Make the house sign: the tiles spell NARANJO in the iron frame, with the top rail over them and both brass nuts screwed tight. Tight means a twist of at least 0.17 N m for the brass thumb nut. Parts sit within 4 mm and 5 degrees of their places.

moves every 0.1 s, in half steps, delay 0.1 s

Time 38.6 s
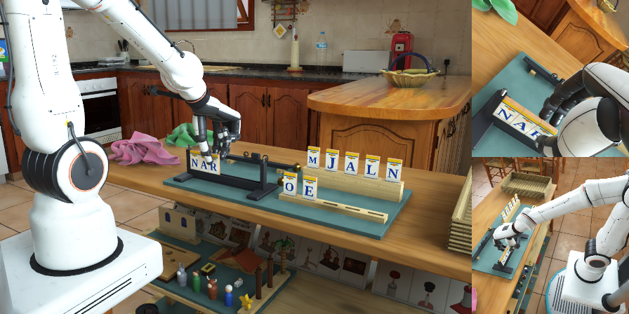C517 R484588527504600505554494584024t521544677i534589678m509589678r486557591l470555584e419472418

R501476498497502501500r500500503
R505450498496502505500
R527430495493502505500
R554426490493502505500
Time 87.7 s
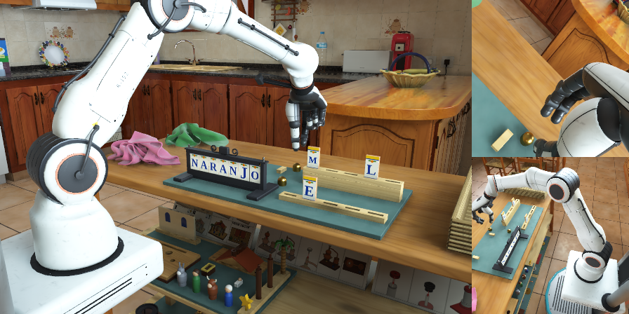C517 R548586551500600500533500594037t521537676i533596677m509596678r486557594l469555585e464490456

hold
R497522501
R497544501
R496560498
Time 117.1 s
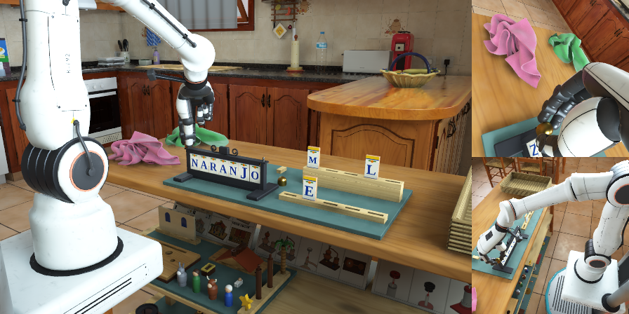C517 R464579540499600500491500600015t521546676i534582678m509584678r486560580l469560572e425472427

R499498497501536498500
R499498497501534498500
R501500498499532497500
R501498498499532497500
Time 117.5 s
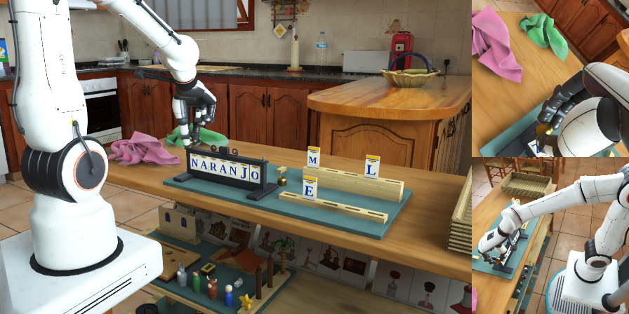C517 R464579540499600500521500598015t521547676i534583678m509584678r485560580l469560572e422472422

R499498497501532498500
R499500497500532500500
R501500498500534500500
R501498498498534499500
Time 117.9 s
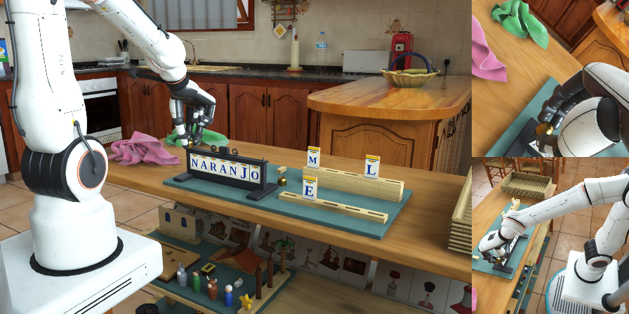C517 R464579540499600500543500590015t520547676i534583678m509584678r485560580l469560572e421472419

R501498498498534499500
R501500498500534500500
R501500498500534500500
R501500498498540499500
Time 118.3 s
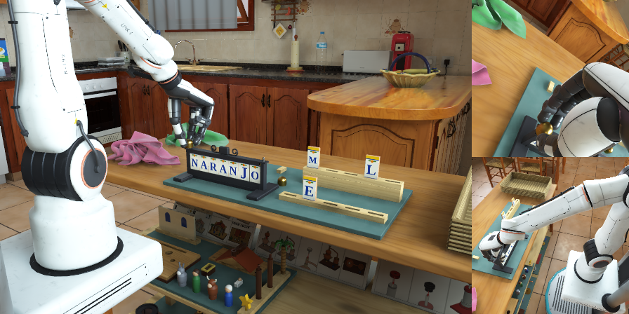C517 R464579540499600500565500576015t521547676i534583678m509584678r485560580l469560572e421472420

R501500498498556499500
R501498498500572500500
R501498498499582502500
R501500498497592501500
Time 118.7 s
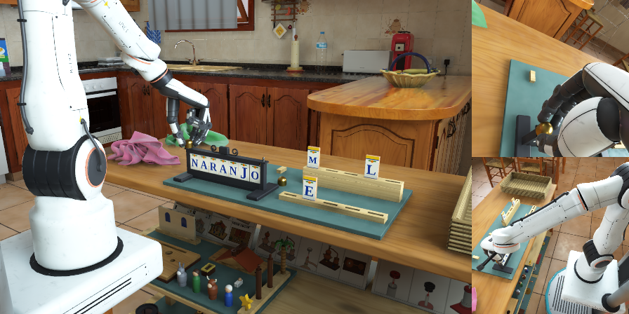C517 R464579540500600501590500544015t521547676i534583678m509584678r485560580l469560572e423472426

R501500498497600501500
R501500498497606501500
R501500498496610503500
R501500498496610503500
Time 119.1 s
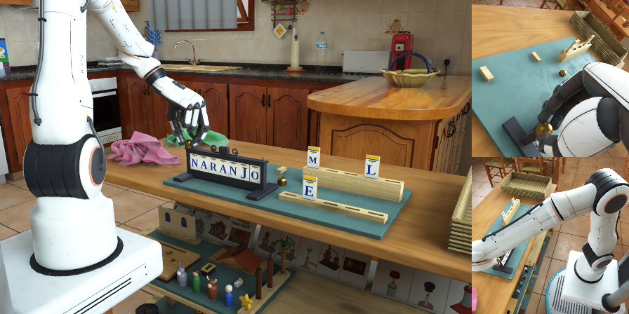C517 R464579540501600502596500472016t521546676i534582678m509583678r485560580l469560572e424475447

R501500498496608503500
R501500498497610505500
R501500498499610506500
R501500498500610504500
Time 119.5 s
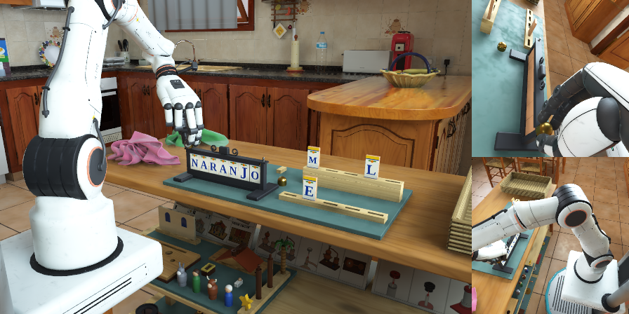C517 R464579540501600500544500410015t521546676i534582678m509583678r485560580l469560572e429485469

R501498498500608504500
R501498498502606505500t503512497i498495498m500493497r500501499
R501498498502608505500
R501498498503600504500
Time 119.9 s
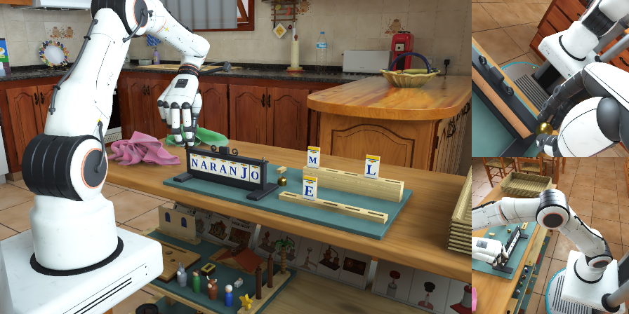C517 R465580540501600499463500407015t521546676i534582678m509583678r486560580l469560572e440492477

R501498498503594504500
R501498498505564504500
R501496498505524504500
R501496498505504503500
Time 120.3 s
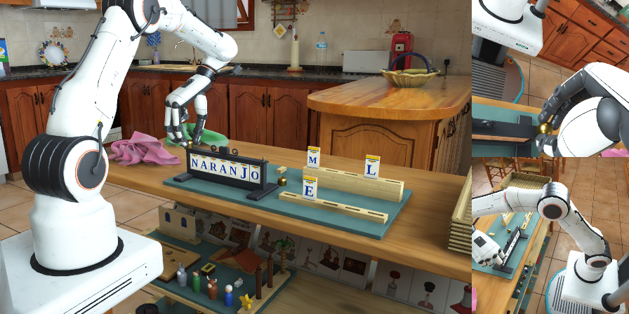C517 R464580540501600498414500449016t521546677i534583678m509583677r486561579l469560572e446491472

R501498498
Rt500508498i499496499m500495498
Rt500507498i499497499m500496498
Rt500503499i500498499m500498499
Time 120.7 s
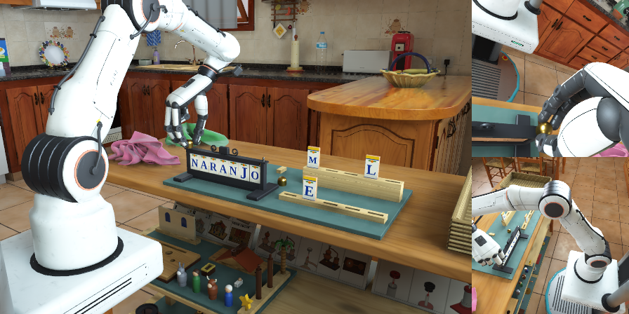C517 R464580540500600500413500450016t522546677i534583678m509583678r486561579l469560572e446490471

Rt500499500i500500499m500500499
Rt500499500i500501500m500501500
R499498497500496500500t500498500i500502500m500502500
R499498497500466500500t500498500i500502500m500502500
R501498498500430500500t500496500i500505500m500505500r500500501l500500501
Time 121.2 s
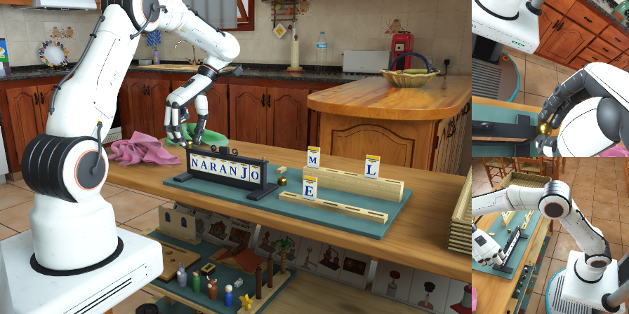C517 R464580540500600500416500446021t522543677i534585678m509585678r486561579l469560572e446490471

R500500500501408498500t500492500i500510500m500510500r500496504l500500504
R498500499499398497500t500495500r500497509l501497507
R499500497497394496500r500499506l501496508
R499500497497392496500r500500504
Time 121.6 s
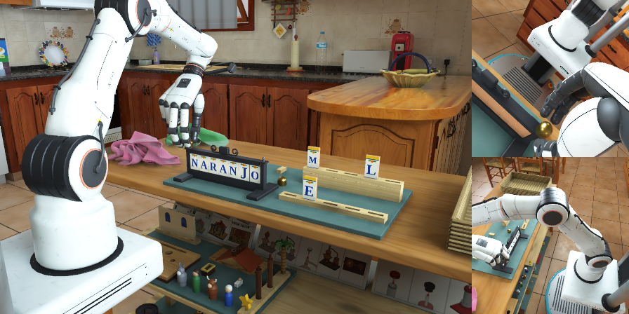C517 R464580540499600501469501405037t521537677i534595678m509595678r486557586l469558578e440492476

R499498497499388497500r500500503l500500502
R499498497499388497500r500500503l501500503
R499496497500390496500r500500503
R499496497500390496500r500500503
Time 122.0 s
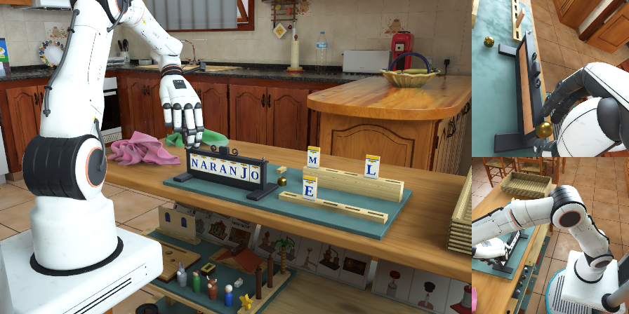C517 R464580540498600500550501413037t521537677i534595678m509596678r486557590l469556583e430486469

R499496497500388496500r500500503
R499496497501388498500
R499496497503392499500
R500496496504394497500
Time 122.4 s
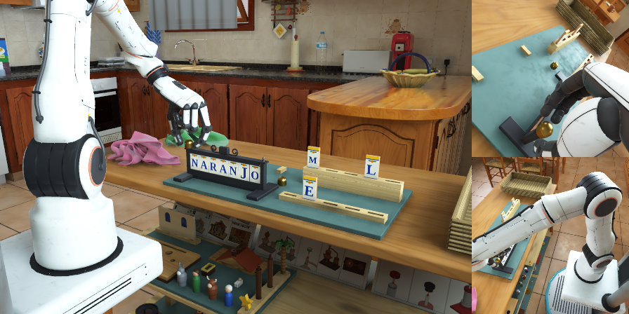C517 R464580540499600499598501479037t521537677i534595678m509596678r486557594l470556584e424476450

R500496496504402497500
R499496497503414499500
R499496497503422499500
R499498497504432500500
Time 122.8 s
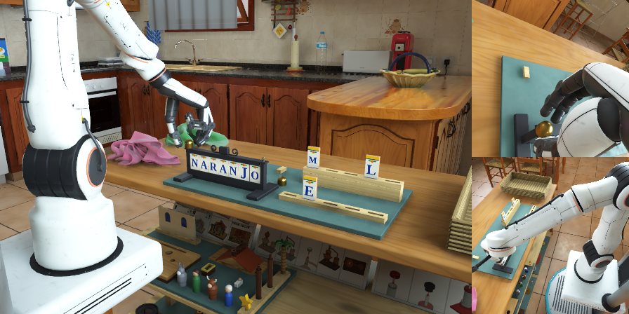C517 R464580540500600498588501547037t521537677i534596678m509596678r486557594l470556584e423472429

R501496498504446500500
R503496499504460500500
R501498498502466501500
R501498498502466501500
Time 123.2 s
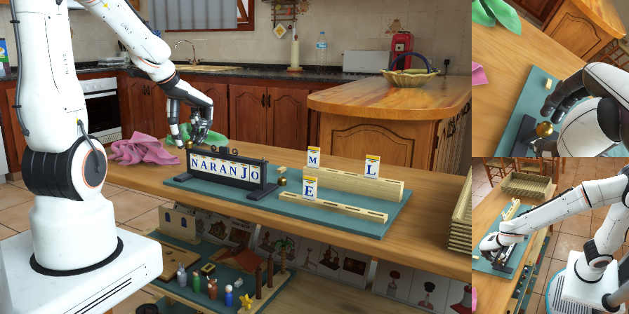C517 R464580540500600499564501577037t521537677i534595678m509596678r486557594l470556584e422472421

R501498498502466501500
R502498496502466501500
R501498498502468501500
R503498499502468501500
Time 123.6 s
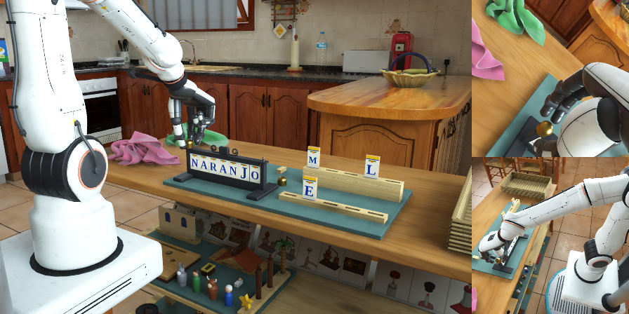C517 R464580540500600499542501591037t521537677i534595678m509596678r486557594l470556584e421472420

R503500499502468501500
R501500498502468501500
R501498498502468501500
R500496500501468503500
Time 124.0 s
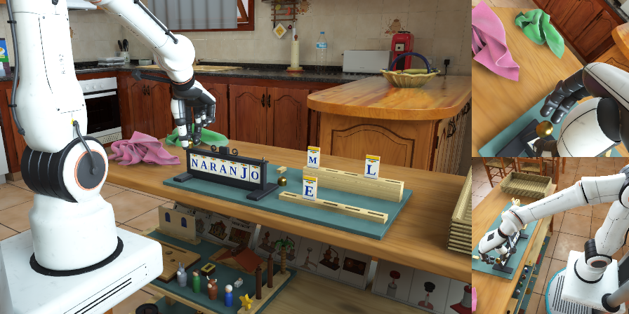C517 R464580540501600500519500598037t521537677i534596678m509596678r486557594l470556584e421472421

R500498500501466503500
R501500498499458502500
R501500498500450500500
R501498498502448501500
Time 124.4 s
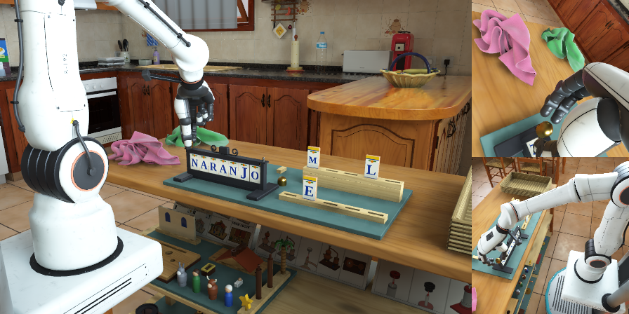C517 R464579540501600500489500599037t521537677i534595678m509596678r486557594l470556584e424472425

R501498498501446503500
R503500499499432502500
R503502499497420501500
R500500500497408501500
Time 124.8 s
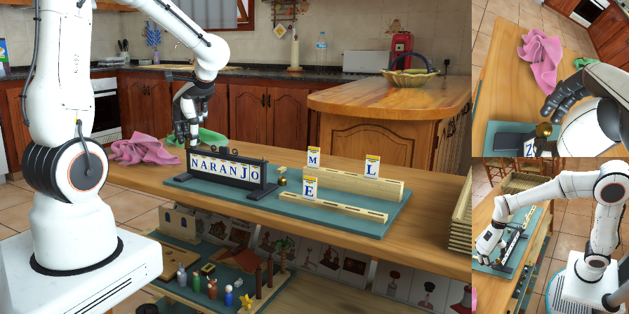C517 R464579540501600501445500584037t521537677i534596678m509596678r486557594l470556584e430473434

R501500498497398501500
R501502498496392503500
R501502498495394502500
R501502498496412500500
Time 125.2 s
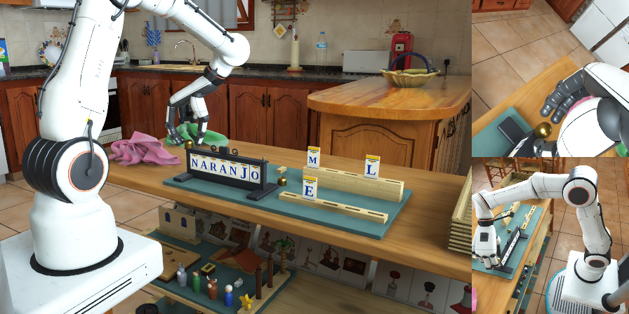C517 R464579540500600503402500522037t521537677i534596678m509596678r486557594l470556584e442479452

R501500498494452499500
hold
hold
R499500497497502501500
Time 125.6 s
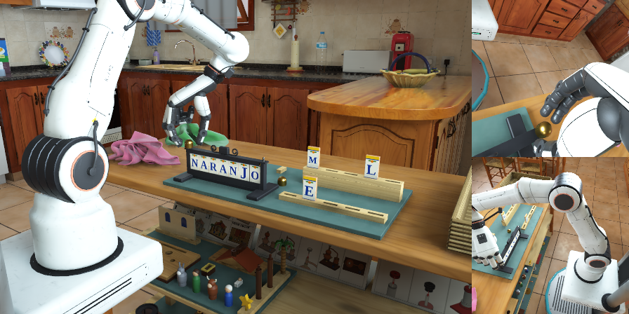C517 R465579540500600501400500491037t521537677i534596678m509596678r486557594l470556584e446485462

hold
Rt500505500i499496500m500496500
hold
Rt500505500i500495500m500496500
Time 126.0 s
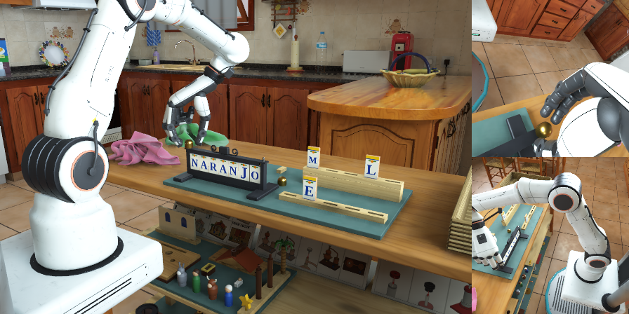C517 R464580540500600500400500491032t522540677i534593678m509593678r486557594l470556584e446485463

Rt500504500i500495500m500496500
Rt500504500i500495500m500496500
Rt500504500i500495500m500496500
Rt500499500i500495500m500496500
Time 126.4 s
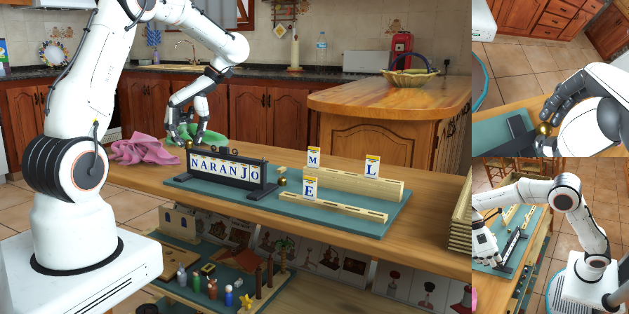C517 R464580540500600500400500491022t522544677i533587678m509588678r486557594l470556584e446485463

Ri500495500m500496500
Ri500499500m500495500
Ri500501500m500495500
Rt500503499i500497499m500500499
Rt500508498i499495498m500498498r500500497l500500498
Rt500510498i499494499m500497498r500500496l501500496
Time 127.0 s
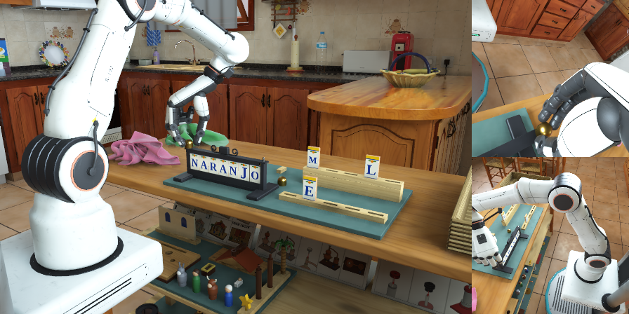C517 R464579540500600500400500491019t522544677i534584678m509583678r486557594l470556584e446485463

Ri499495499r500500496l501501496
R501498498500516500500r500500496l501501496
R499498497500556500500t501507498r500500496l501501497
R500498496502592501500i499495498m500496498r500501496l500501497
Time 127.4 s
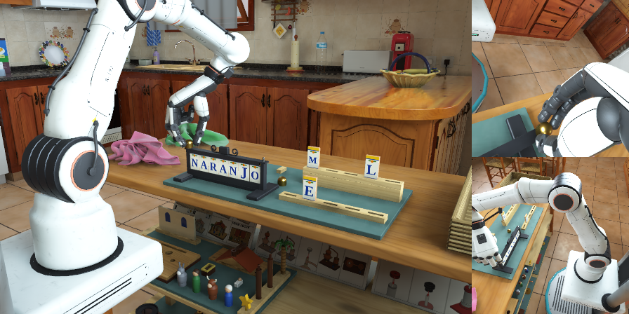C517 R464580540500600500400500496017t521546676i534583678m509584678r486557589l470557579e446485462

R500498496503608499500t501509498i499494498m499495498r500501496l500501497
R502498496503606499500t502510497r500501496l500501497
R500498496504598500500t502511497i498494498r499501496l500501497
R500498496505592498500l500501497
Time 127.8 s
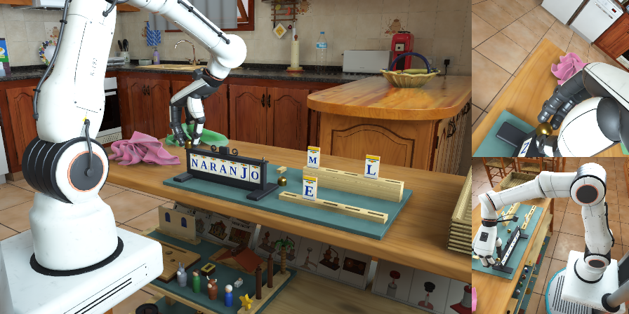C517 R464580540499600498429501571016t521546676i534582678m508583677r486558583l470558575e435475441

R500498496504580497500r499502498
R499498497504564497500i499493498r500502498
R499498497504556497500
R500498496501552498500
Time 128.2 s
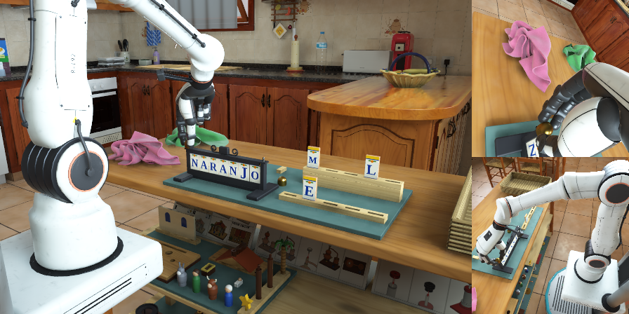C517 R464580540499600499474501596016t521546676i534583678m508583677r486560580l469559572e427472431

R499500497501548498500
R499500497502540496500
R499498497502534496500
R499500497499530497500
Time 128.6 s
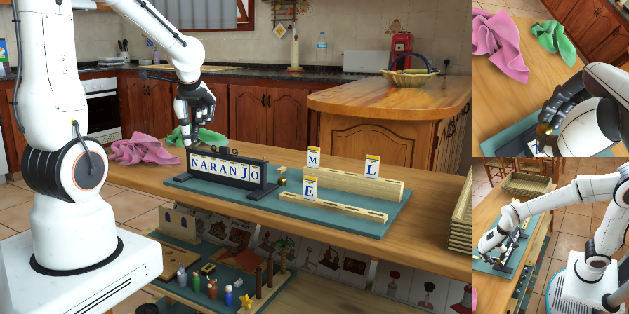C517 R464580540499600500509500600015t521547676i534583678m508583677r486560580l469559572e422472423

R501500498498532499500
R501500498500532500500
R499500497501532498500
R499500497499532497500
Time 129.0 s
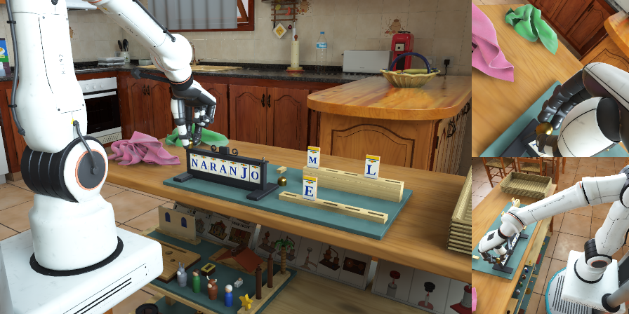C517 R464580540499600500536500593015t521546676i534583678m508583677r486560580l469559572e421472420

R501500498498532499500
R501500498500534500500t503510497i498492497r499501499
R501500498500534500500
R501500498498534499500
